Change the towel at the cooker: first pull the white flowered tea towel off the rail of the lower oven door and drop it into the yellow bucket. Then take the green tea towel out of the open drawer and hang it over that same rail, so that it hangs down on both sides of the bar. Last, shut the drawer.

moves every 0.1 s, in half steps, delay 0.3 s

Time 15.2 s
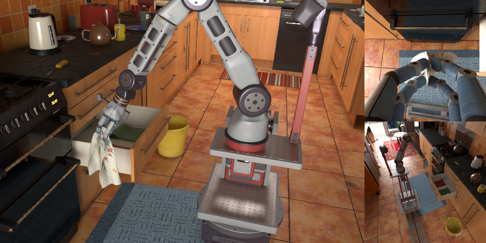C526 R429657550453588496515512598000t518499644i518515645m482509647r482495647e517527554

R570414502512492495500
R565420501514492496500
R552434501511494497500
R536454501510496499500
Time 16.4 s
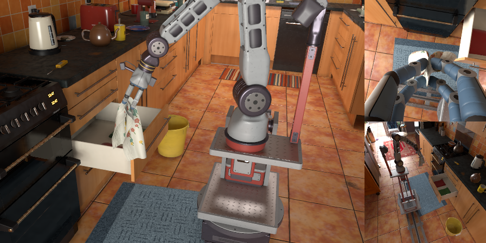C526 R453629552458591503506500600000t519499644i518515645m482509647r482495647e554514554

hold
hold
hold
hold
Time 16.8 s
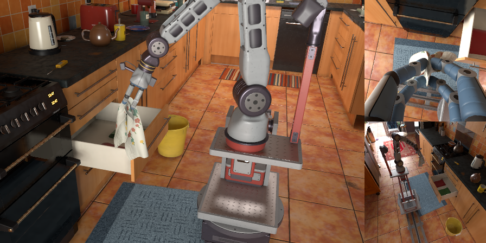C526 R453629551458591503506500600000t519499644i518515645m482509647r482495647e554514554

hold
hold
hold
B500500499
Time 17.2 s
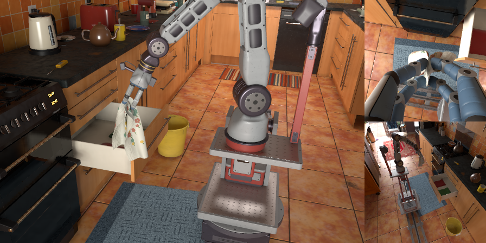C526 R453629551458591503506500600000t519499644i518515645m482509647r482495647e554514554

B500500494
B498500486
B496500476
B494500468
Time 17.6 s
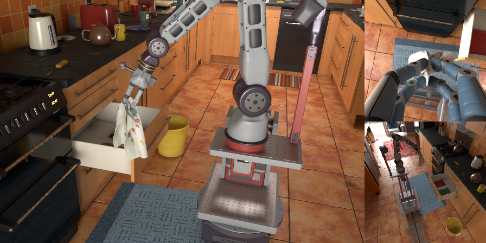C526 R452629552458591503506500600000t519499644i518515645m482509647r482495647e553514554

R498500499 B493500459
B492499451
B491499443
B489499437
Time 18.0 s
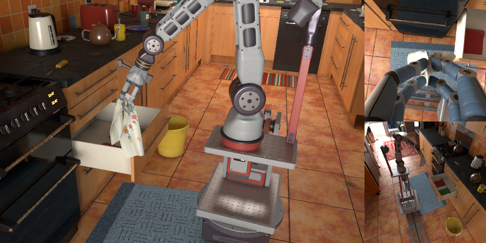C526 R448629563458591506513500599000t518499644i518515645m482509647r482495647e550514557

B487498431
B486497425
B486496420
B485495416
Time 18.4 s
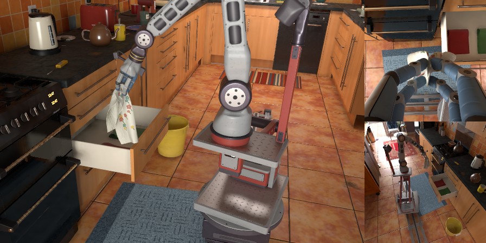C526 R439629594460591513531500595000t518499644i518515645m482509647r482495647e537514572

B484494413
B484493411
B485491410
B485491410
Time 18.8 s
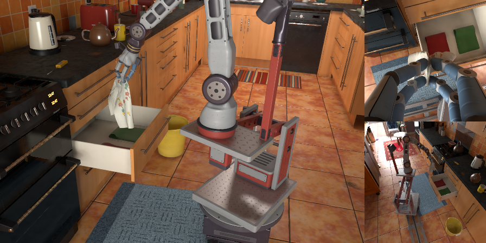C526 R435629636464591522552500585000t518499644i518515645m482509647r482495647e525514592

B486490410
B487489412
B488489414
R503498499502500501500 B489489417
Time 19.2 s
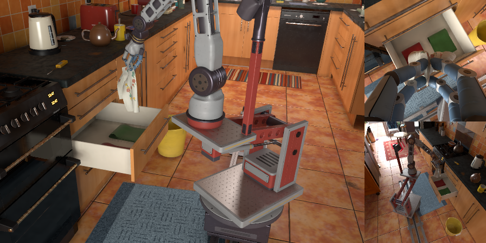C526 R440629682471591530571500570000t518499644i518515645m482509647r482495647e517514616

B491489421
B492489427
B493490433
B494491439
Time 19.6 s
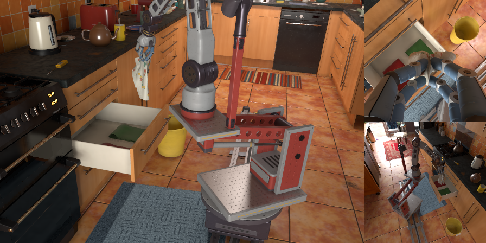C526 R454629723478591536586500552000t518499644i518515645m482509647r482495647e513514641

B496492445
R500500500 B497493453
B497494462
B498495471
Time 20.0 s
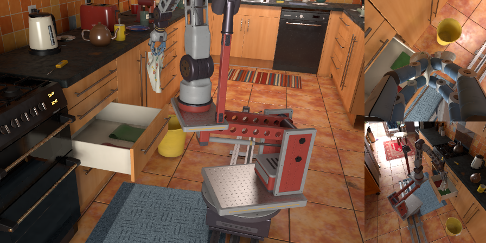C526 R469629751485590540593500536000t518499644i518515645m482509647r482495647e513514660

B499497479
B499499488
hold
hold
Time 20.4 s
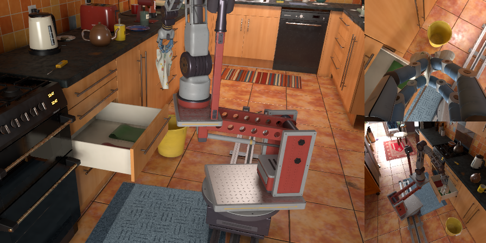C526 R478630764488591541596500527000t518499644i518515645m482509647r482495647e514514670

hold
hold
hold
hold
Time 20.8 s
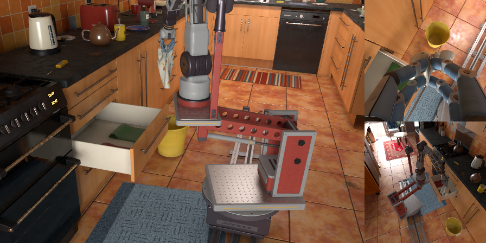C526 R479629765489590541596500527000t518499644i518515645m482509647r482495647e514514670

hold
hold
R503514520499498497500
R505532541497496496500
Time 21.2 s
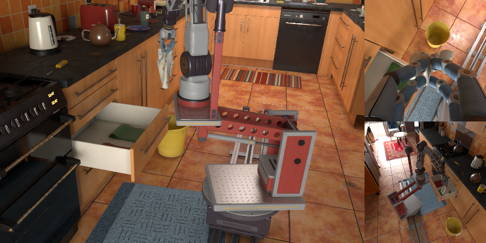C526 R479629765489590541596500527000t518499644i518515645m482509647r482495647e514514670

R508552568495492493500
R511560584496490491500
R512570595498488492500
R514572596499488493500
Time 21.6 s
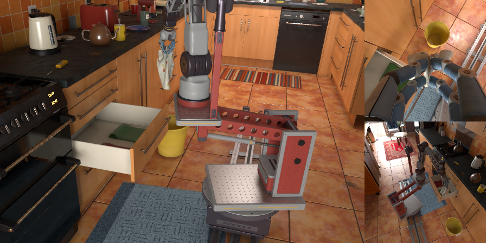C526 R480635772490591539596498529000t518499644i518515645m482509647r482495647e511516680

R514572596500488491500
R514570596502486492500
R513572598504486493500
R514572596506486494500
